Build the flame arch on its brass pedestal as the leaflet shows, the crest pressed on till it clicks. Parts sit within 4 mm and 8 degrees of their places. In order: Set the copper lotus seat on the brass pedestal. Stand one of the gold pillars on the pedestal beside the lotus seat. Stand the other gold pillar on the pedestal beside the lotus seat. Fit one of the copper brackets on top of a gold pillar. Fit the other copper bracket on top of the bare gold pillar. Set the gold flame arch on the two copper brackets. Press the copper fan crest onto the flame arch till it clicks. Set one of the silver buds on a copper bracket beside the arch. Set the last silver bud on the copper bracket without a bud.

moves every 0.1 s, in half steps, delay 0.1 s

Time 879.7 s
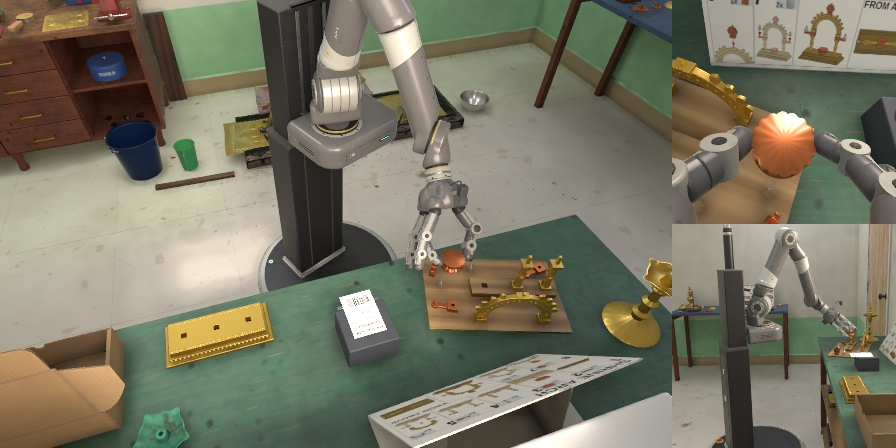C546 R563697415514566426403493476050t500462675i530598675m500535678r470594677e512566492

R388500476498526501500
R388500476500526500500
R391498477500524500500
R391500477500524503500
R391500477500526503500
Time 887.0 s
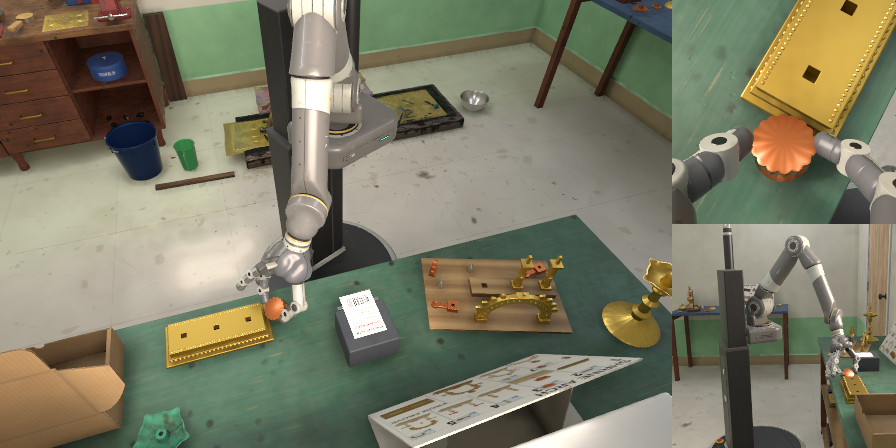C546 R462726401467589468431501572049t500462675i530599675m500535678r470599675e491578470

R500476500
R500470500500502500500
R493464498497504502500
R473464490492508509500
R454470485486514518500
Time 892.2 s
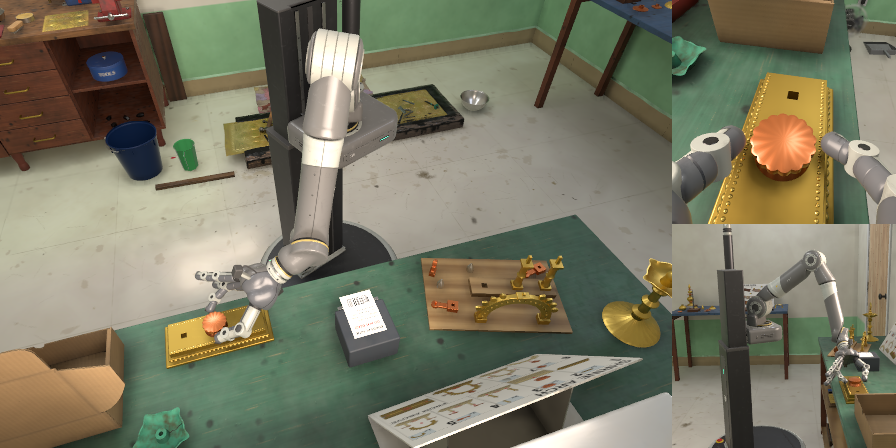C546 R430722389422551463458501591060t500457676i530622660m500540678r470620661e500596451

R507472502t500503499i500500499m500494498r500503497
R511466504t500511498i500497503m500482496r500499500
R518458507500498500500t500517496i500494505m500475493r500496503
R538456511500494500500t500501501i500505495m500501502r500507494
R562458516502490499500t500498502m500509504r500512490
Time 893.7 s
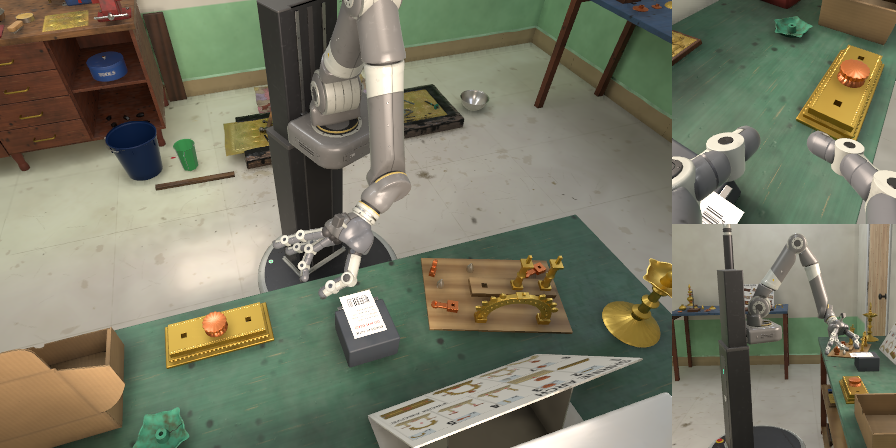C546 R491702402442553439428501569040t500467676i530624657m500530678r470625657e518574479

R615488524503478500500
R615488522502478499500
R614488523502478499500
R615486524502478499500
R615488524502478499500
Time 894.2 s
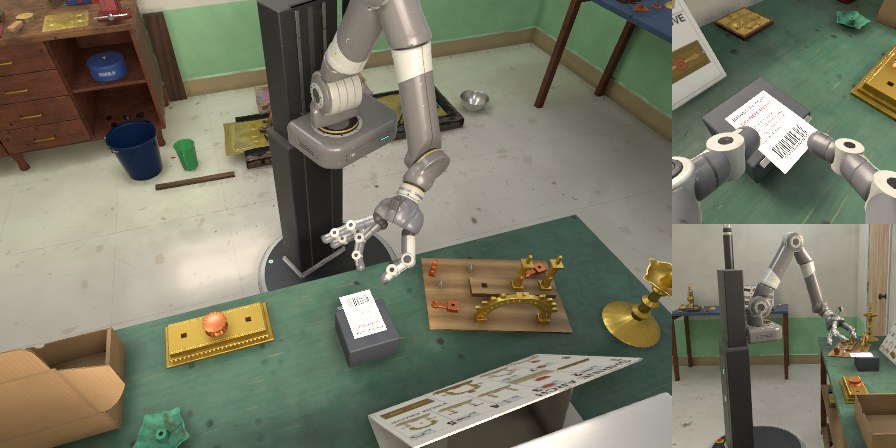C546 R524698408456554428415500552040t500467676i530624657m500530678r470625657e526571487

R615488524503478500500
R615486524501476502500e518502511
R614488523500476500500
R614488523502478499500
R615488524502478499500
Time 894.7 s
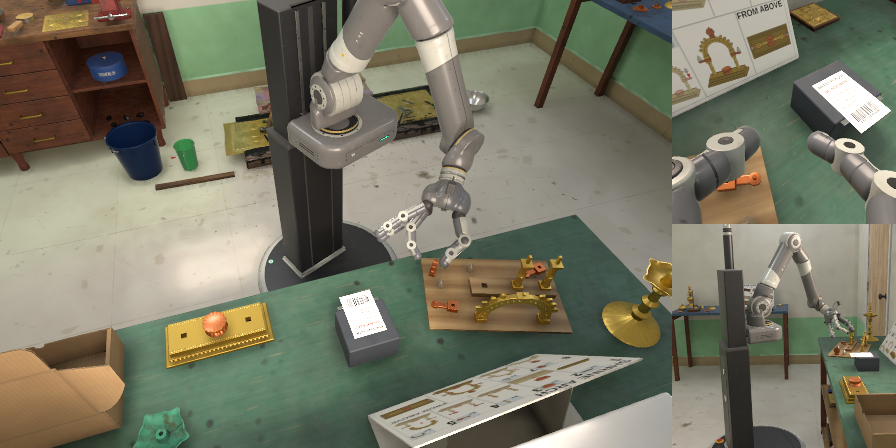C546 R557695415472555421405498532040t500467676i530624657m500530678r470625657e532571492

R615486524502478499500
R615486524503476500500
R611488522503476500500
R605490521502478499500e521512495
R596490519500482500500e521514492
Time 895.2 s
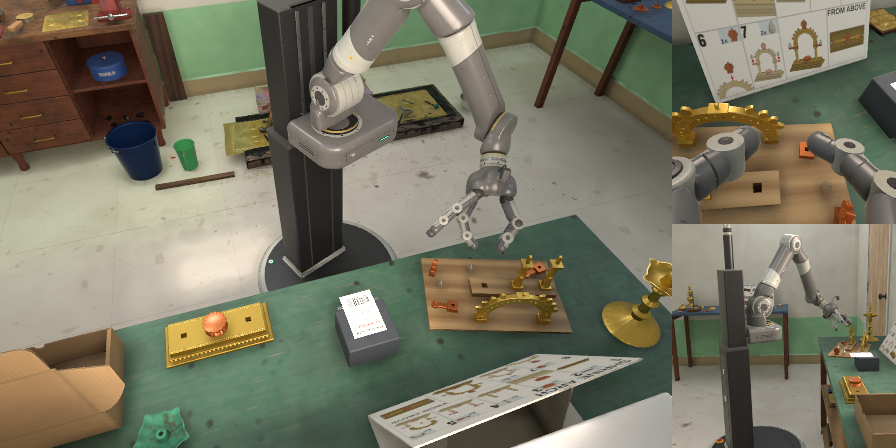C546 R589691421489557418401497512040t500467676i530624657m500530678r470625657e539573494

R584494515500484500500
R571500512502484499500
R556508508502488499500
R533518501499492498500
R515524496
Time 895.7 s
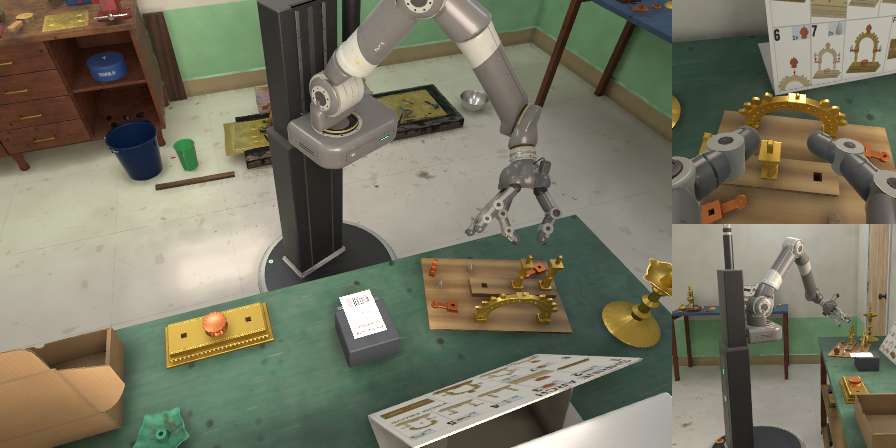C546 R612691425500558418400497497040t500467676i530624657m500530678r470625657e546578492

R505514496
R499504498
hold
hold
R499516496
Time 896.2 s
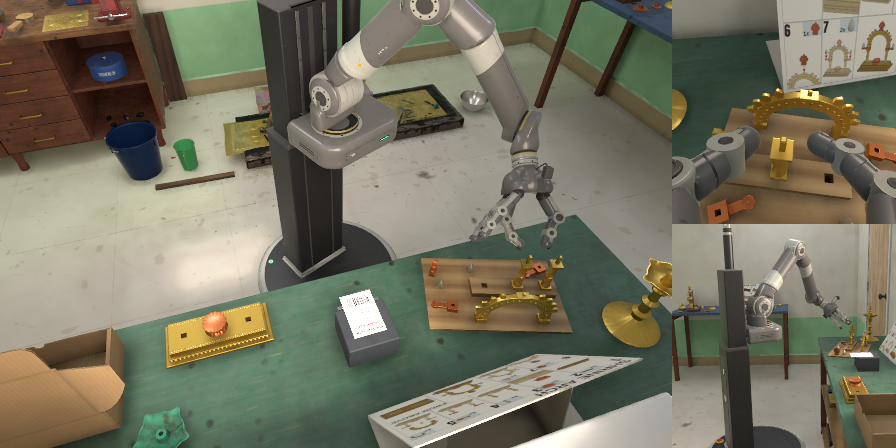C546 R614694424502557418400497496040t500467676i530624657m500530678r470625657e548580490

R498532491
R499540488
R499540488
R498536491
R500530493
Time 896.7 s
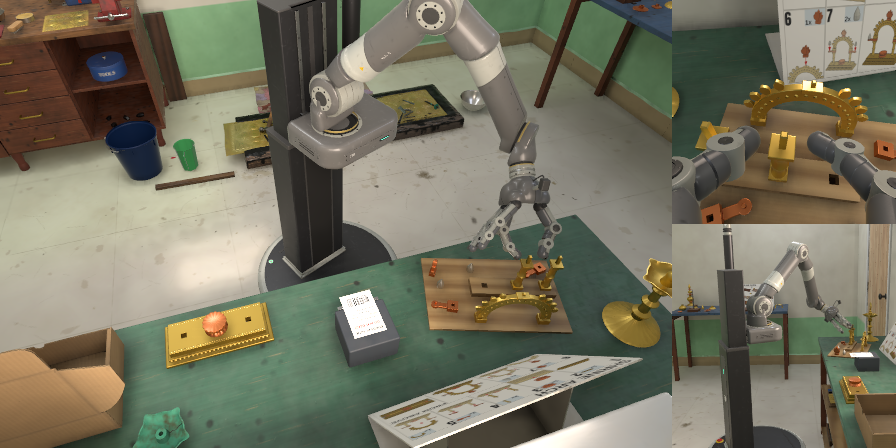C546 R614702422502557418400497496040t500467676i530624657m500530678r470625657e552584487

R499524496
R499516496e502510486
R500508497
hold
hold
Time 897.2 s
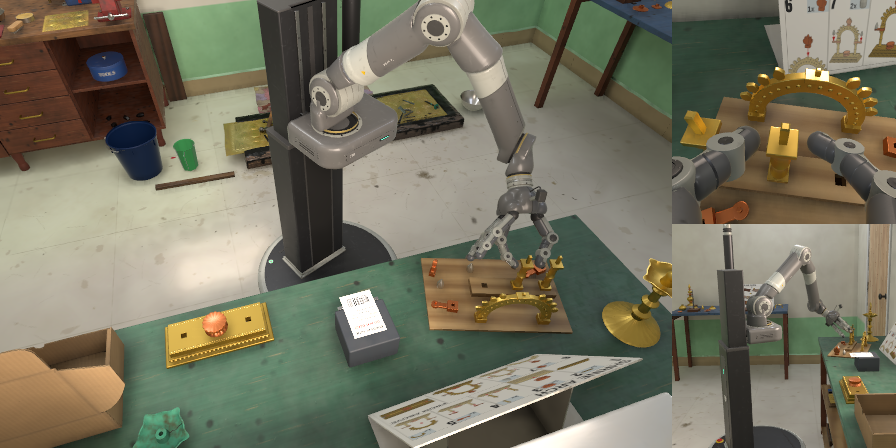C546 R614708421502557418400498496040t500467676i530624657m500530678r470625657e554588484

hold
Rt500505500m500496500
Rt500513500m500488500
hold
Rt500503499i500500501m500497499r500499501
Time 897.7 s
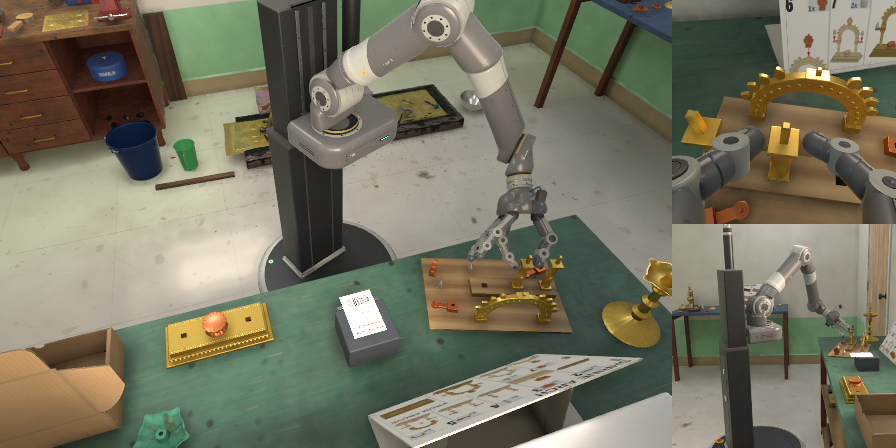C546 R614708421502557418400498496026t500474676i530624657m500524678r470625657e554588484

Rt500507497i500497503m500490496r500495504
Rt500512495i500493506m500481492r500493506
Rt500515494i500493506m500477491r500492506
Ri500492506r500492506
Ri500492506r500492506
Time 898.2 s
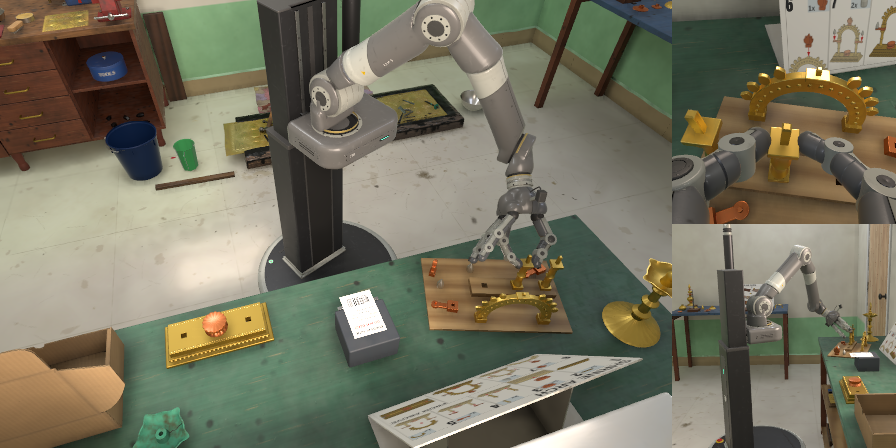C546 R614708421502557418400498496020t500477675i530618662m500521677r470617663e555588484

Rt500514495i500492506r500492505
Ri500492505r500492505
Ri500492505r500492505
R500496500i500492505r500492505
R500490500i500492505r500492505
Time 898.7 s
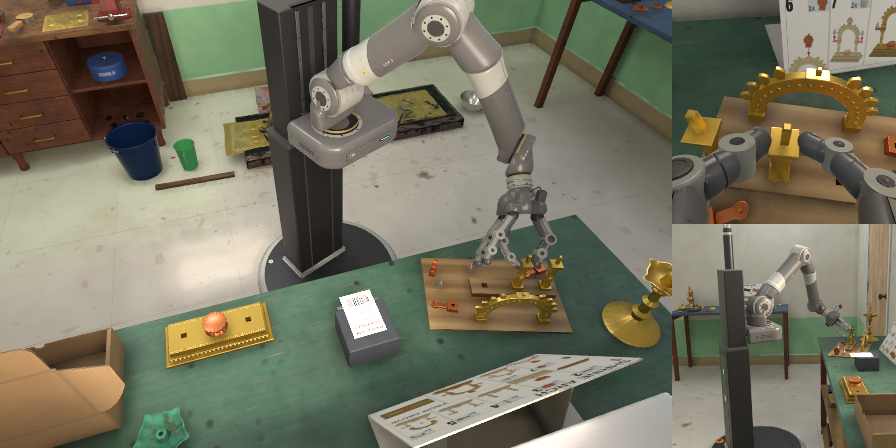C546 R614708421502557418400498496020t500477675i530606670m500521677r470605671e555588484

R498486501i500492504r500491504
R498484501
R500480500
R500474500i500497501r500499501
R500464500
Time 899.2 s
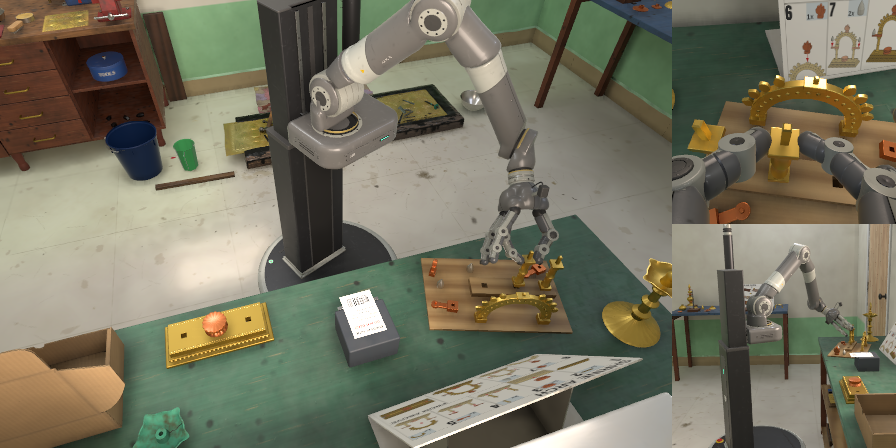C546 R614703421502557418400498495020t500477675i530597675m500521677r470595676e553586485

R497452500
R493434498
R483422497500502500500
R454422492501508502500
R425434486501514502500
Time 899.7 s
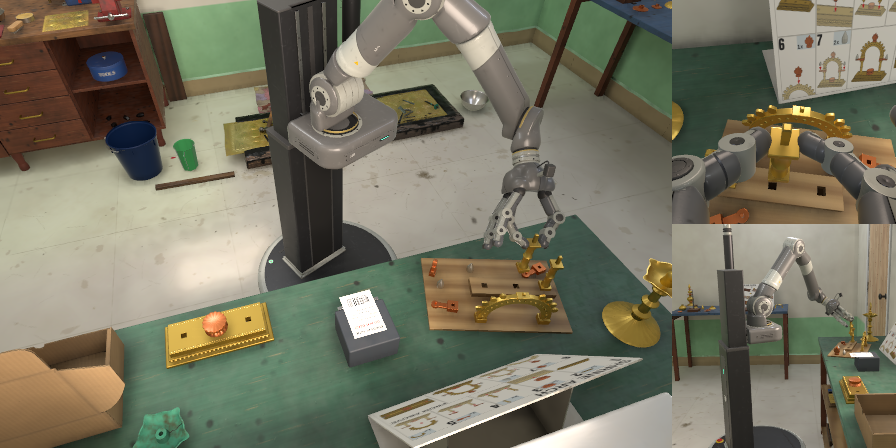C546 R611687420501557418400498497020t500477675i530595676m500521677r470595676e544577491

R402460478500520500500
R389484478500522500500e452476513
R385496476500522500500
R382498475498522501500
R383498477500522503500
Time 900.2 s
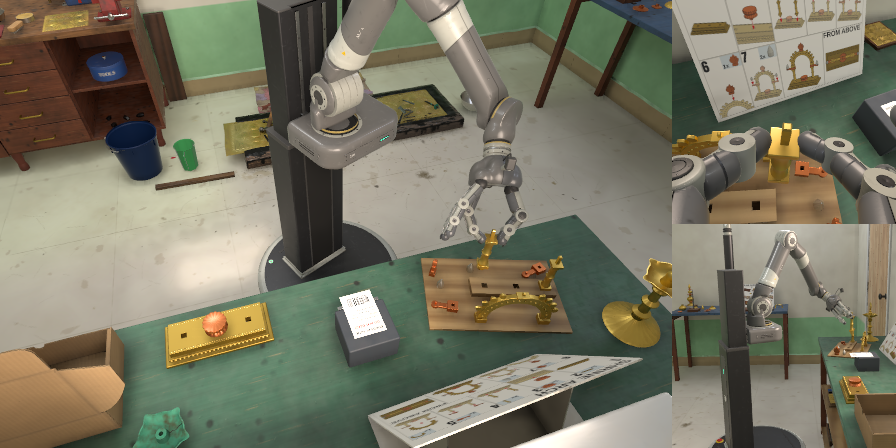C546 R581679415487558419401498515020t500477675i530595676m500521677r470595676e529568497

R383500477501524502500
R382500475500524500500
R383500477500522500500
R383498477501522502500
R383498477501524502500
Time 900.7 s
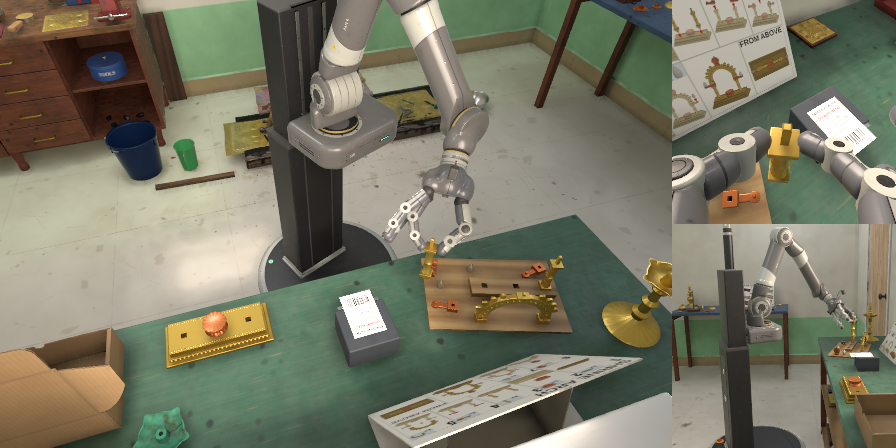C546 R548680408470558424406498535020t500477675i530595676m500521677r470595676e520564501

R383498477500524500500
R385498476498522501500
R385498476498522501500
R383500477501522502500
R383500477501522502500
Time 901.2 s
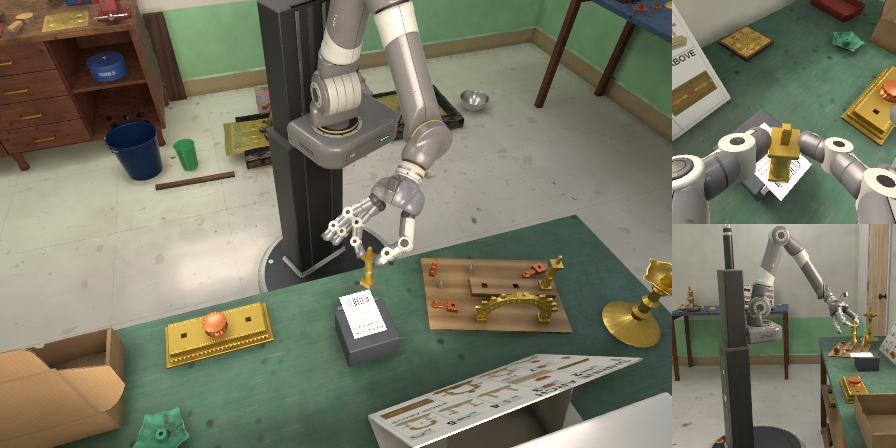C546 R515679402454558432416497555020t500478675i530595676m500521677r470595676e514563502

R383498477500522500500
R385498476500522500500
R385498476498522501500e477504475
R383498477498522501500
R383498477500522500500
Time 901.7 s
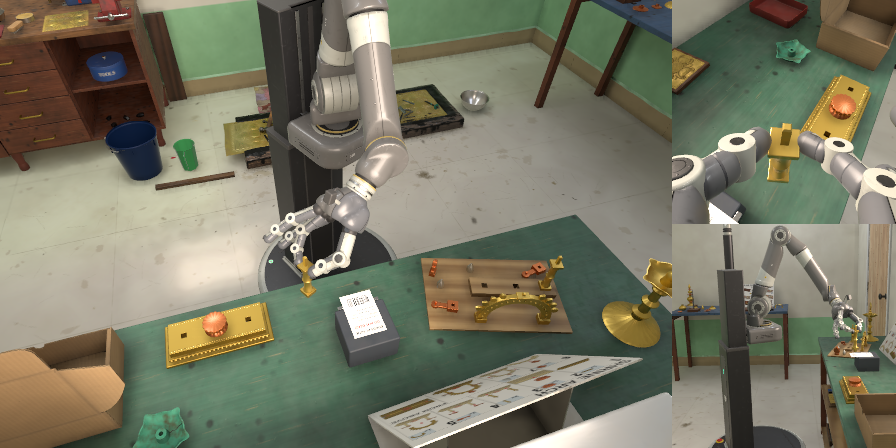C546 R481680396441558444430497571020t500478675i530595676m500521677r470595676e508563497

R386498477500520500500
R385498476500520500500
R384500474500522500500
R382498475498522501500
R385498476500522503500
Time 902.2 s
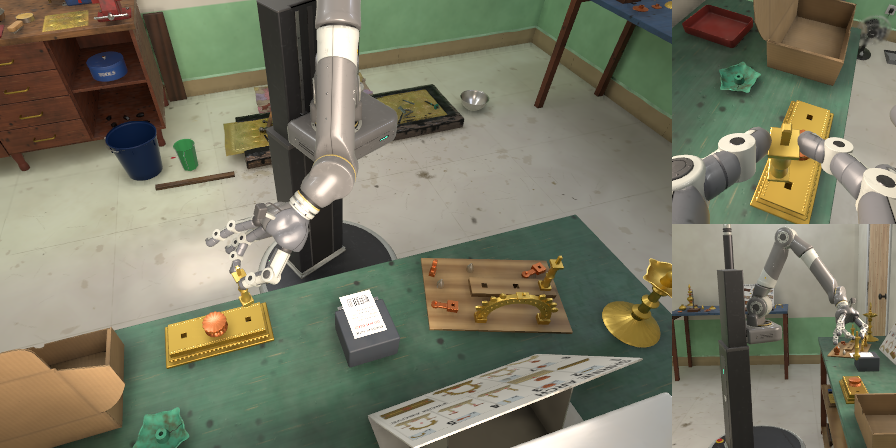C546 R448680390431558458446497584020t500478675i530595676m500521677r470595676e502567488

R386500477500520500500
R391508477500520500500
R397518479498518501500e465534446
R423538483498514501500
R446556488500510500500
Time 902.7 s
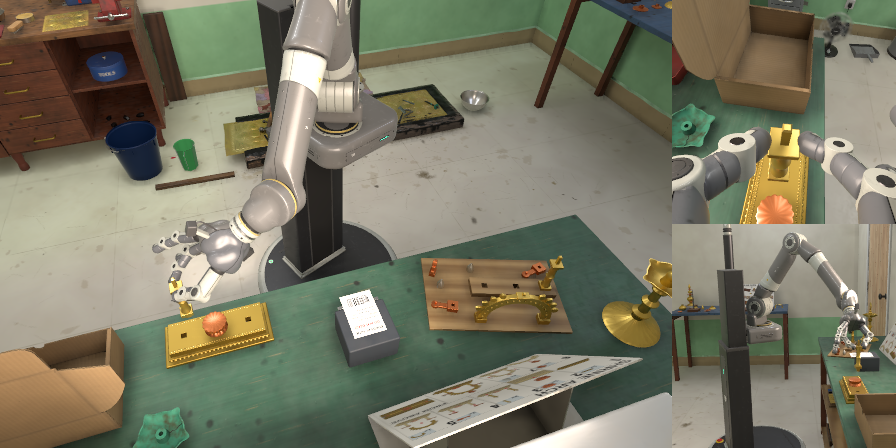C546 R417683384423558472463497593020t500478675i530595676m500521677r470595676e494575474

R474562492
R493558498
R501546502498500501500
R506534501
R504518499
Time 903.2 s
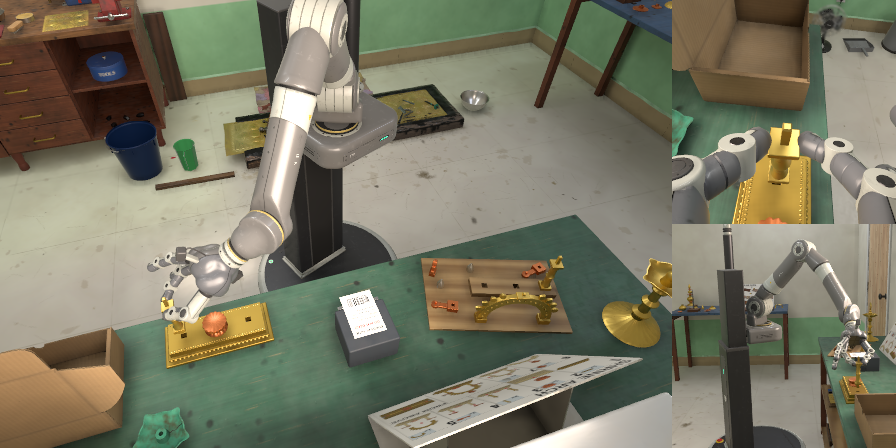C546 R412698383422558475467497594020t500478675i530595676m500521677r470595676e491584462

hold
hold
hold
hold
R501502502
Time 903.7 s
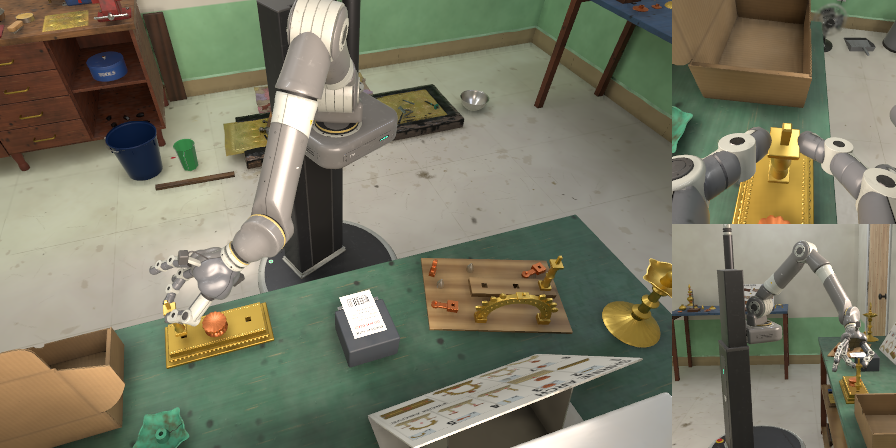C546 R412700383422558474466497594020t500478675i530595676m500521677r470595676e492585460

R504506502502502499500
R504510502
R500510500
R500508500
R501510502
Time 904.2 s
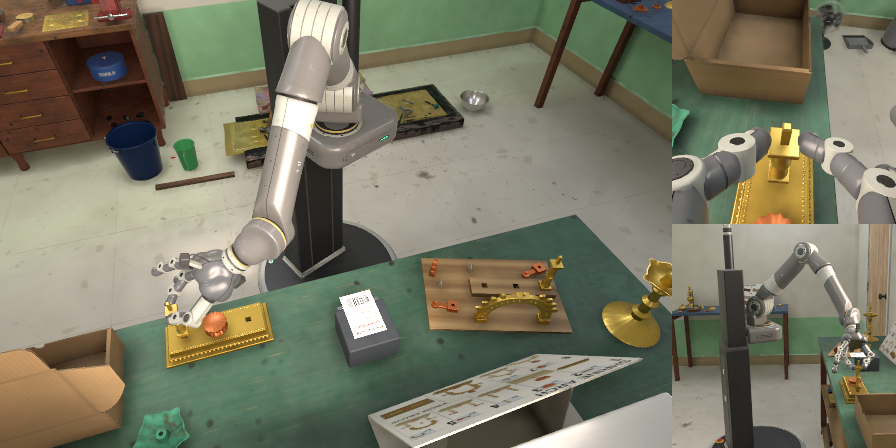C546 R412702383422558475467496594020t500478675i530595676m500521677r470595676e492587459

R501514502
R500500500500500500500
hold
R500500500
hold
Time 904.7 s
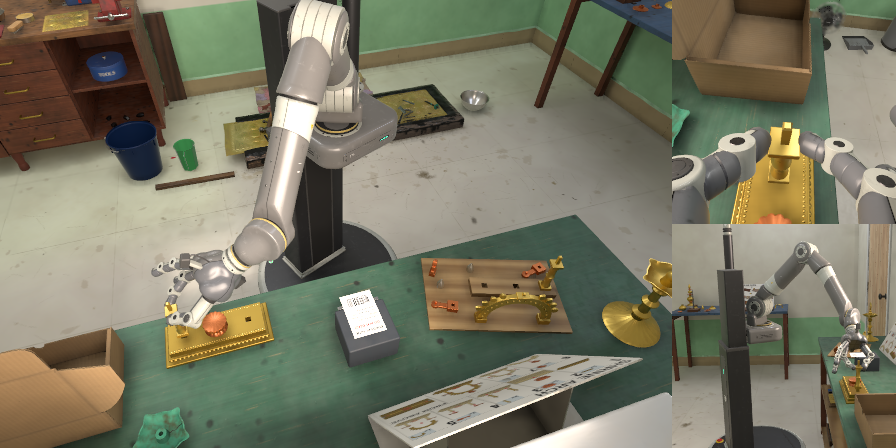C546 R412702383422558475467496594020t500478675i530595676m500521677r470595676e492587459

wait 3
R501496502
R501492502
R500492500
hold
hold
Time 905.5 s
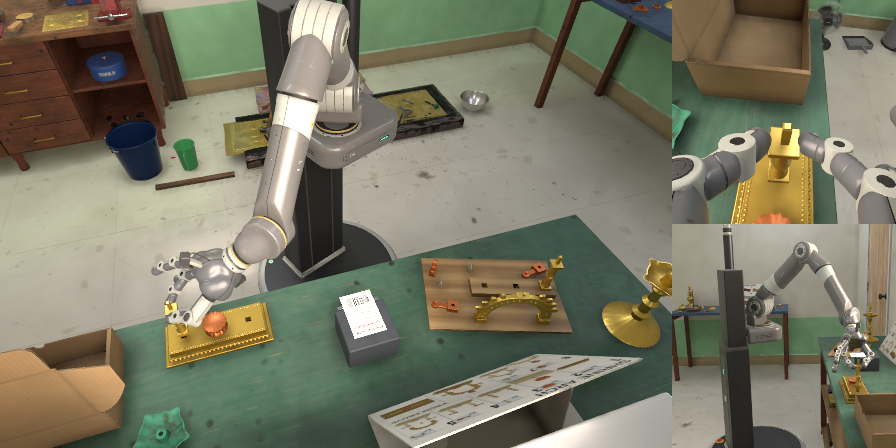C546 R412701383422558475467496594020t500478675i530595676m500521677r470595676e492586460

hold
R500498500500502500500
R500500500
R500504500500502500500
R500506500
R502506499
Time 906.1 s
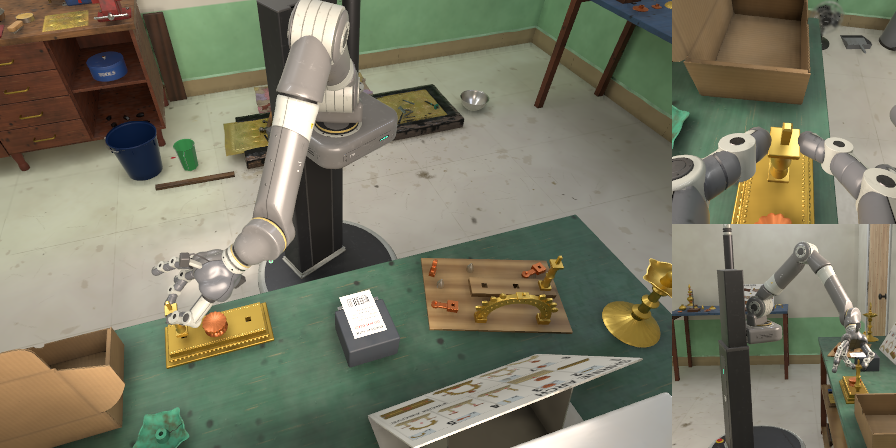C546 R412701383422558476468496595020t500478675i530595676m500521677r470595676e492587459

R500508500
R500508500
R500508500
R501508502
R501510502
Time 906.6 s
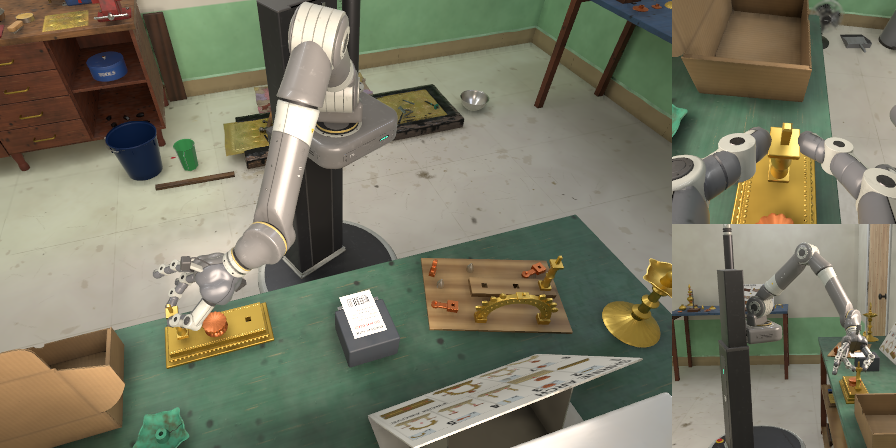C546 R412704383422558477469496595020t500478675i530595676m500521677r470595676e492588458

hold
R500502500
R500500500
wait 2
Rt500507498m500488496
Rt500499500m500499500
Rt500498500m500501500
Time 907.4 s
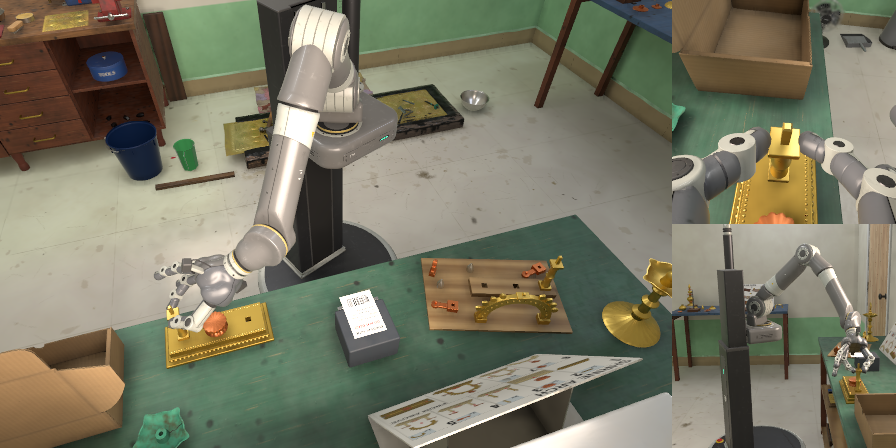C546 R412705383422558476469496595022t500477675i530595676m500522678r470595676e492589457

Rt500497500m500502500
Rt500497500m500503500
Rt500495500i500508496m500505500r500509496
Rt500495500i500517491m500505500r500517491
Ri500517490r500521487
Ri500516489r500518487
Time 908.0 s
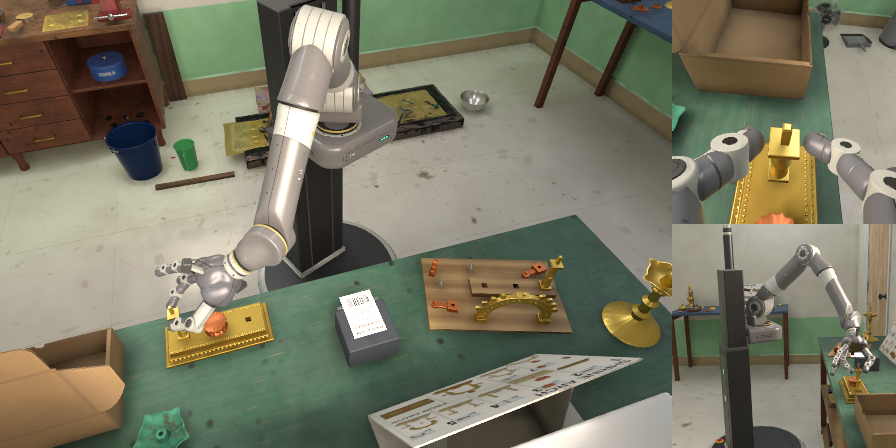C546 R412705383422558476469496595034t500471675i530606670m500528678r470607671e492589457

Ri500514490r500512491
Rr500508493
Rt500499500i500507495r500505496
hold
Rr500504496
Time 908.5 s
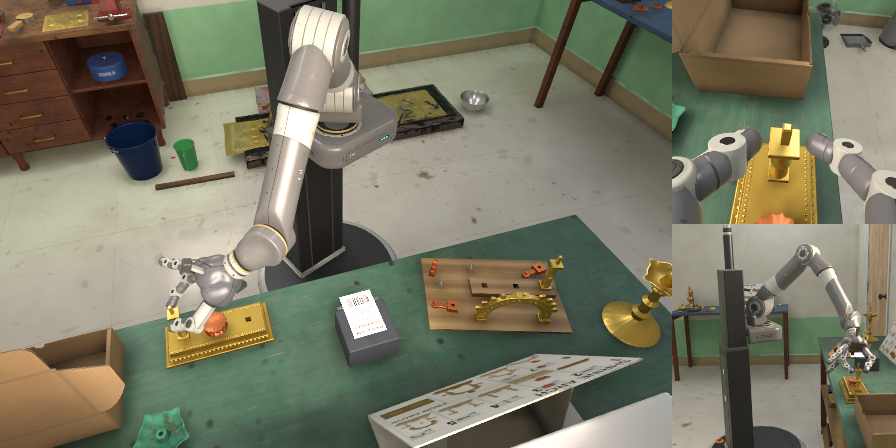C546 R412705383422558476469496595036t500469675i530623658m500529678r470622660e492589457

Ri500502498r500502498
R500498500t500498500m500502500
R503492500r500503497
R506482501i500503497
R507476502
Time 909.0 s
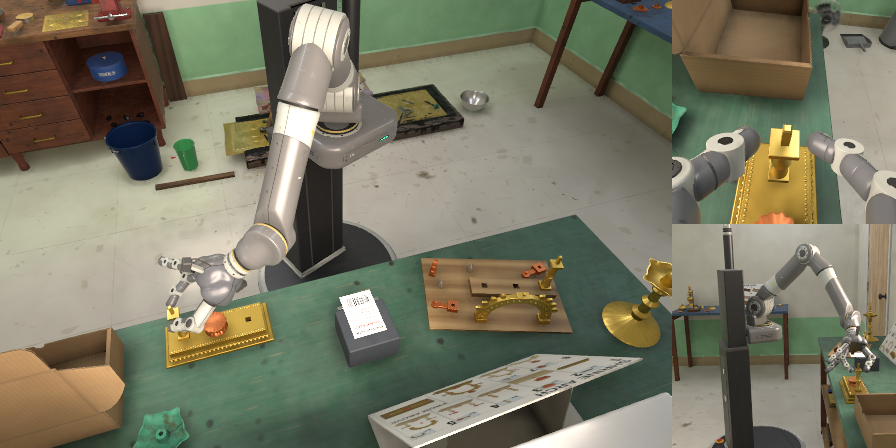C546 R413704383422558476469496595040t500468676i530622659m500530678r470622659e492589457

R508468504
R512460503
R528458507500498500500
R551460512500494503500
R577470517500492503500
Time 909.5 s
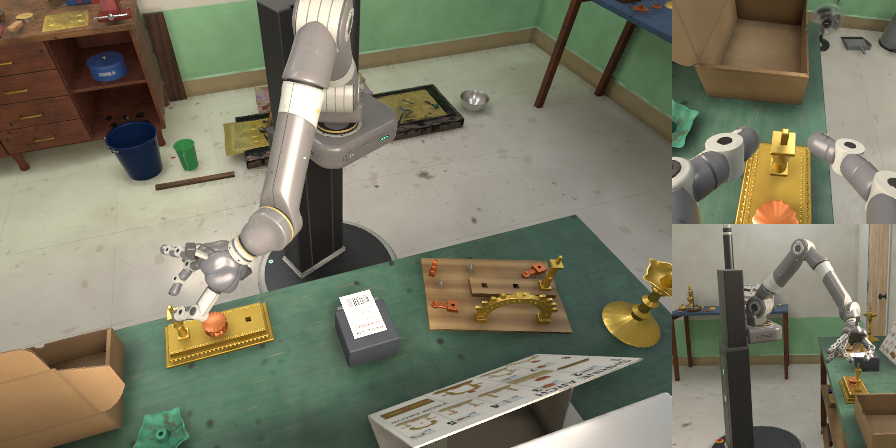C546 R418694384422558475467496594040t500467676i530622659m500531678r470622659e494582464

R597482520500488500500
R609492523500486500500e531472539
R615498524500486500500e531476535
R615500524500486500500e534482532
R615500524500484503500e534484529
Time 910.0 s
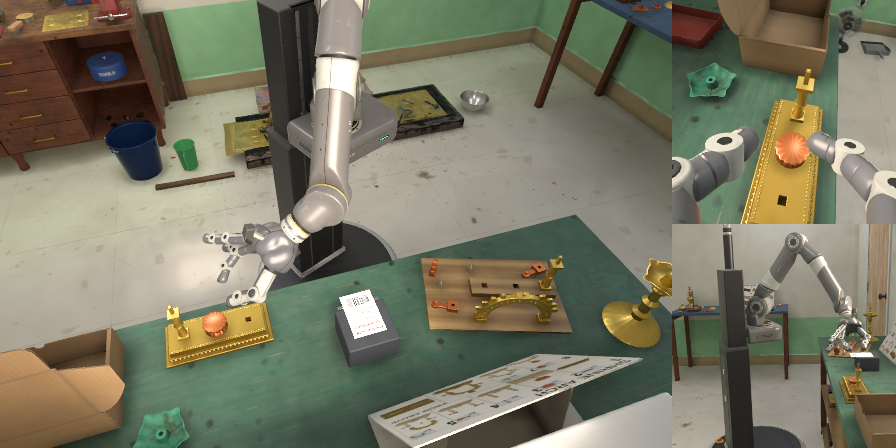C546 R447690390426557465455497589040t500467676i530622659m500531678r470622659e504574475

R615500524500484503500
R614500523500484500500
R614500523500484500500
R615500524500486500500
R617500523500486500500
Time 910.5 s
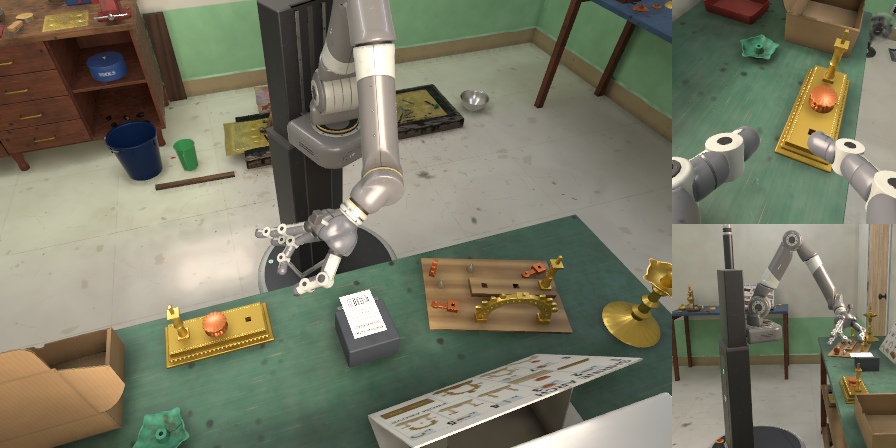C546 R479690396432556453441497581040t500467676i530622659m500531678r470622659e513570483

R614500523500484500500
R614500523500484500500
R615500524500484500500
R615500524498484501500e529504509
R615500524498484501500
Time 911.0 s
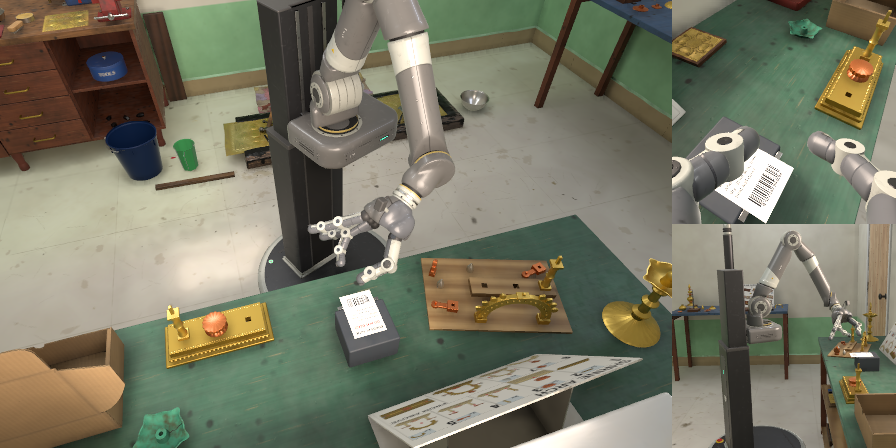C546 R512690402440555442430497571040t500467676i530622659m500531678r470622659e522569488

R613500521500484500500
R614500523500484500500
R615500524500484500500
R614500523500484500500
R614498523498484501500
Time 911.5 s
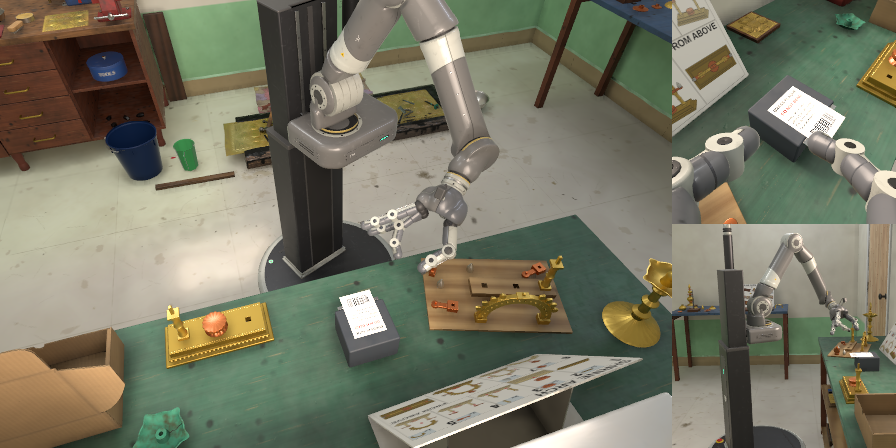C546 R545689409449555434420497559040t500467676i530622659m500531678r470622659e532572490

R614498523498484501500
R615500524499484498500e536518498
R615500524499482498500
R613498521500482500500
R614498523498484501500
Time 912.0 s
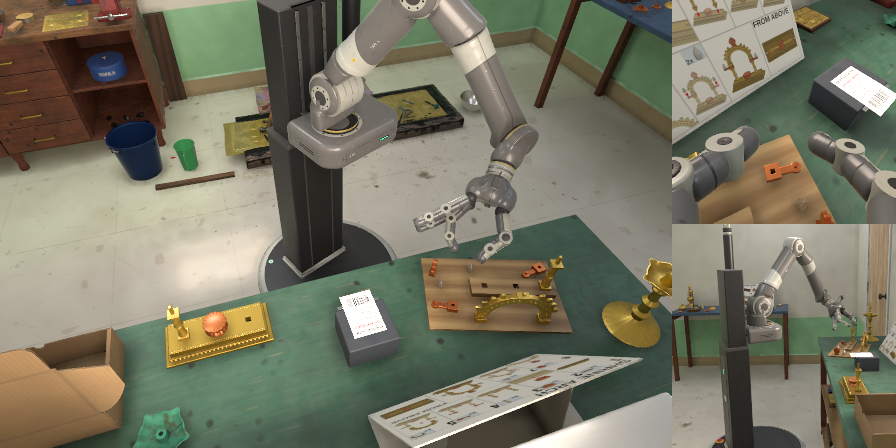C546 R577689415460554426411497546040t500467676i530622659m500531678r470622659e544577490

R615500524497484500500
R614500523499482498500
R611498522499482498500e540530500
R608498522499484498500e539532499
R599500519499484498500e537532503
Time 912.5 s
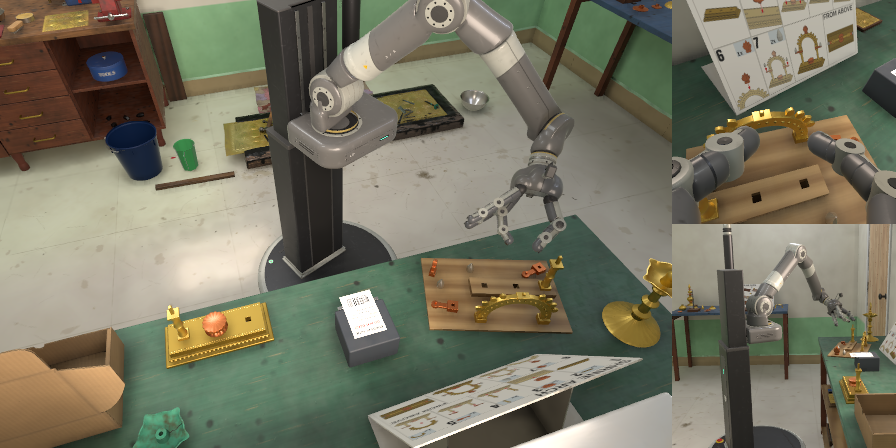C546 R609689421471553420405497532040t500467676i530622659m500531678r470622659e556585491

R587502517499486498500e535530504
R574506512497488500500e531530502
R562512509500488500500
R542518503500492500500
R520522497499496498500
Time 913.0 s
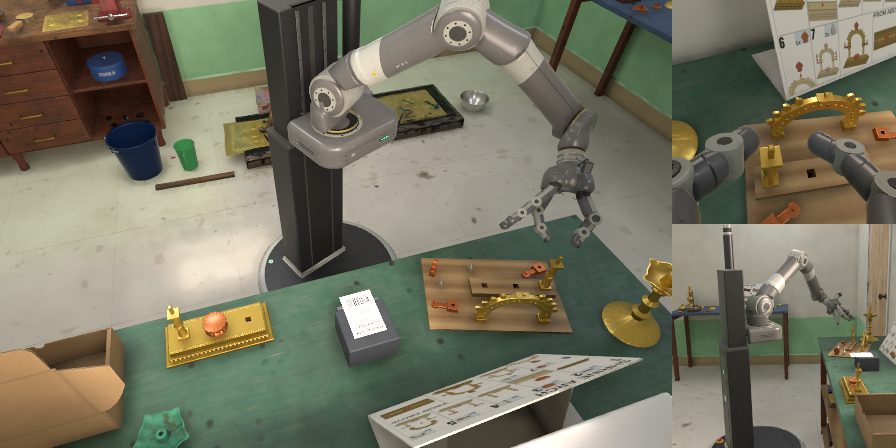C546 R631691424480553418403497522040t500467676i530622659m500531678r470622659e566594492

R506522495
hold
hold
hold
hold
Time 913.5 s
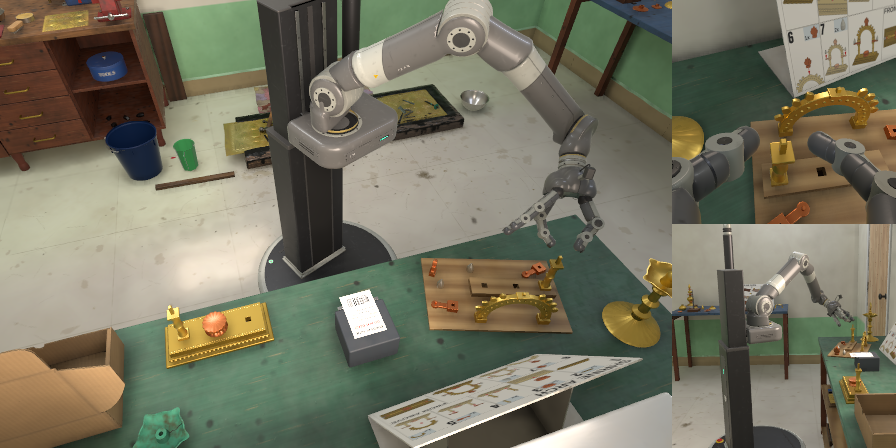C546 R633694424481552417402498521040t500467676i530622659m500531678r470622659e569597491

R498518497
R496534491
R496540488
R496538488500498500500
R498536491
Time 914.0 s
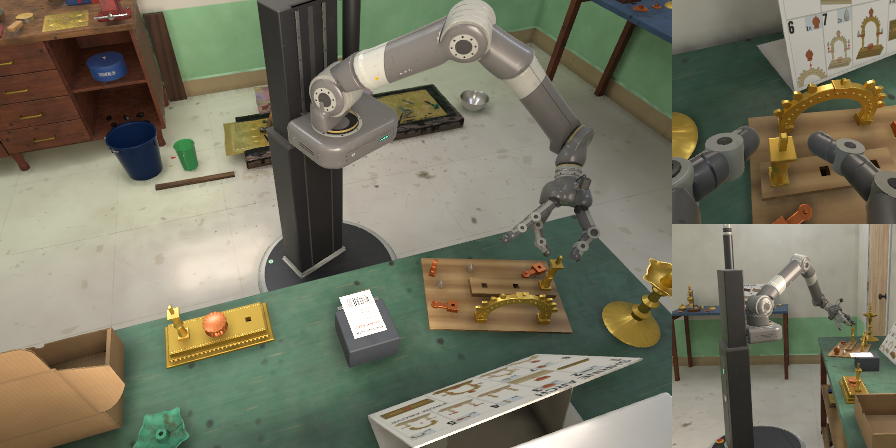C546 R632701422481552417402498521040t500467676i530622659m500531678r470622659e570600490

R497530492
R498524494
R499516496
R499508498
hold
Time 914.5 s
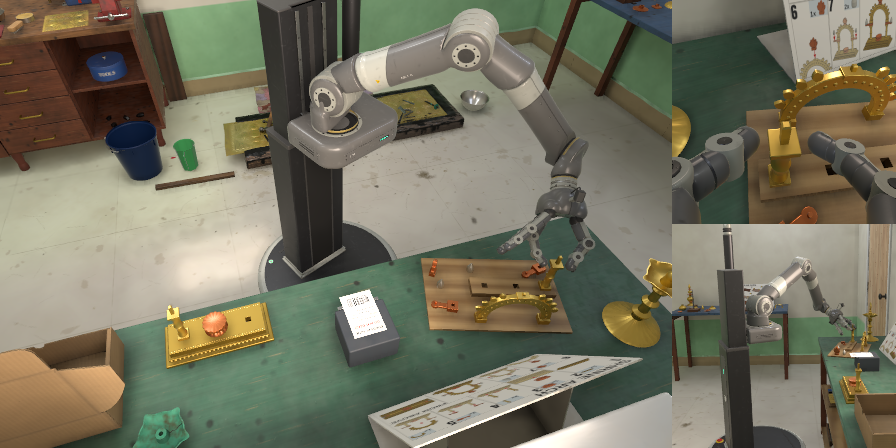C546 R632708420481552417402498520040t500467676i530622659m500531678r470622659e573604488

hold
hold
Rt500503500i500502498m500496500r500503498
Rt500511500m500489500
Rt500511500m500489500
Rt500504500i500503497m500498500
